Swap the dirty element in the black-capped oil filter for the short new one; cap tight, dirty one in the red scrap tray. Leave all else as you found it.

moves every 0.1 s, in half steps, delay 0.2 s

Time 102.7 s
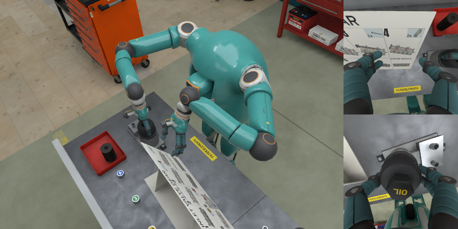C549 R437767467500600500481500598071t500455645i512543647m488542647e417710539 L470737418459588477452500588079t500549645i512453647m488452646e551706387

R498500499502606501500
R498500499502606501500
R496500501502606500500
R496500501502608500500e500490500
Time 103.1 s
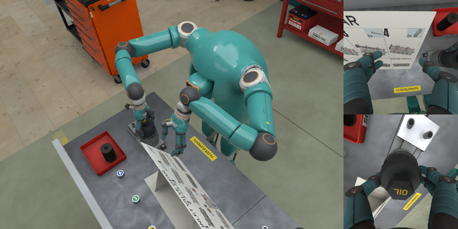C549 R437767467500600500557500582071t500455645i512543647m488543647e418710539 L470737418459588477452500588079t500549645i512453647m488452646e551706387

R496500501502608500500
R498500500502604500500
R498500500501586498500
R498500500501564498500
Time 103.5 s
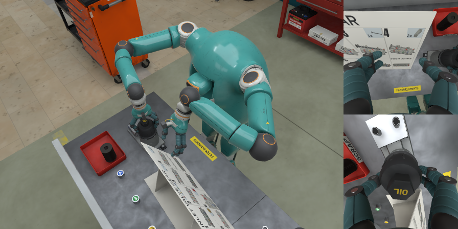C549 R437767466499600500597501525071t500455645i512543647m488543647e417708539 L470737418459588477452500588079t500549645i512453647m488452646e551706387

R498500500501548498500
R498500500501536498500
R498500500500528498500
R498500500500524498500
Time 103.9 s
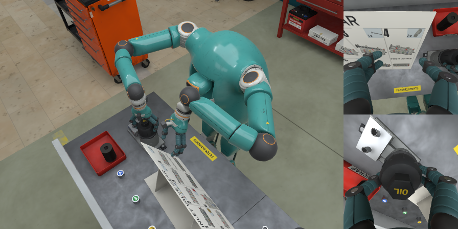C549 R437768466499600500598501480071t500455645i512543647m488543647e418708539 L470737418459588477452500588079t500549645i512453647m488452646e551706387

R498500500500522498500
R498500500500520498500
R498500500500518498500
R498500500500516498500
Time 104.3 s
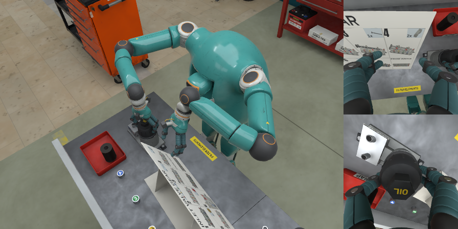C549 R437768466499600500593501462071t500455645i512543647m488543647e418708539 L470737418459588477452500588079t500549645i512453647m488452646e551706387

R498500500500514498500
R498500500500510498500
R498500500500508498500
R498500500500508498500
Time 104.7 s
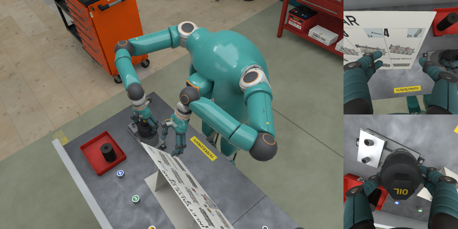C549 R437768466499600500589501455071t500455645i512544647m488543647e418708539 L470737418459588477452500588079t500549645i512453647m488452646e551706387

R500500500500498500500
R500500500500498500500
hold
hold
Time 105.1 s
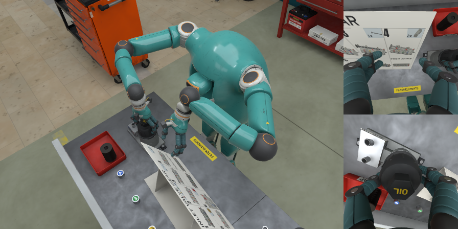C549 R437768466499600501590502456071t500455645i512543647m488543647e418708538 L470737418459588477452500588079t500549645i512453647m488452646e551706387

hold
Rt500519498i500485499m500486499
Rt500502500i500498500m500499500
Rt500499500i500501500m500501500
Rt500497500i500502500m500502500
R500492500t500497500i500503500m500503500
R500480500t500493500i500507500m500507500
R500470500t500488500i500513500m500513500
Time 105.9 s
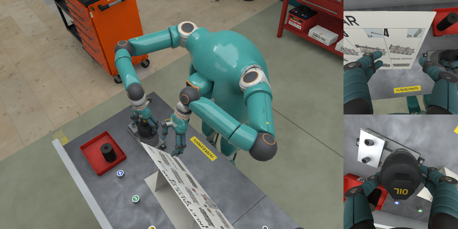C549 R437767466499600501589501455076t500452645i512546647m488545647e418708539 L470737418459588477452500588079t500549645i512453647m488452646e551706387

R500464500t500490500i500510500m500511500
R500450500t500494500
R497434503
R491420512497494505500
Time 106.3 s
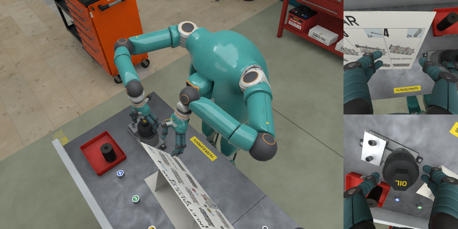C549 R437760466499600501589501455098t500442645i512557647m488557647e418703539 L470737418459588477452500588079t500549645i512453647m488452646e551706387

R481414523492488510500
R463426546484474520500
R449446563476462530500
R448458566475462533500
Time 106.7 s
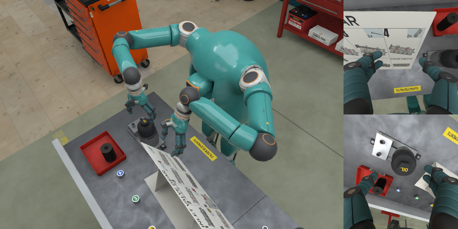C549 R434743470494600496592504461100t500441645i512558647m488558647e417694547 L470737418459588478452500588079t500549645i512453647m488452646e551706387

R455468556480468527500
R474482531489480515500
R492494508
hold
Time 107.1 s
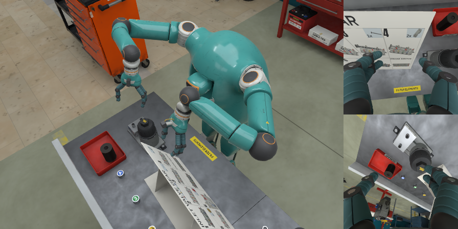C549 R423734483477594475597520484100t500441645i512558647m488558647e416692568 L470737418459588478452500588079t500549645i512453647m488452646e551706387

hold
hold
hold
hold
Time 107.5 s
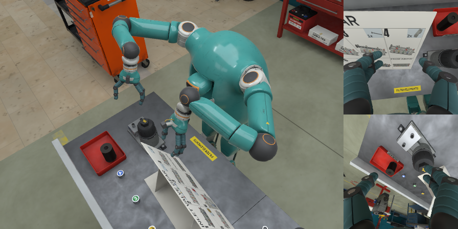C549 R422734483477594475597520485100t500441645i512558647m488558647e416692568 L470737418459588477452500588079t500549645i512453647m488452646e551706387

hold
hold
hold
hold
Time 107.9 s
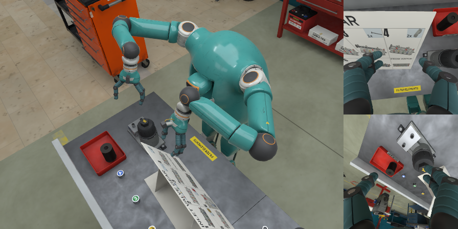C549 R422734483477594475597520485100t500441645i512558647m488558647e416692568 L470737418459588477452500588079t500549645i512453647m488452646e551706387

hold
hold
hold
hold
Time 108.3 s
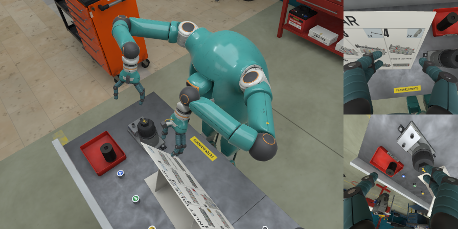C549 R422734483477594475597520485100t500441645i512558647m488558647e416692568 L470737418459588477452500588079t500549645i512453647m488452646e551706387

done
